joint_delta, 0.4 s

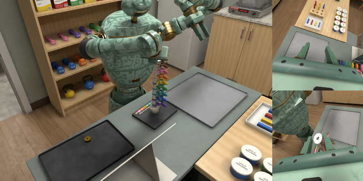R joints 126 20 -90 62 -71 129 -129, 512 -45 1092, -57 51 -64, 66 75 1, 37. L joints 159 49 -95 127 -134 132 47, 467 242 1134, 63 28 -73, 41 -91 0, 53. Torso joints 174. Base. Camera 1227 -463 1503, -75 32 -58, 40 91 -1

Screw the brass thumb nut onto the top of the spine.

R554490425379408675303500 L500499500500500500500500 B500500500
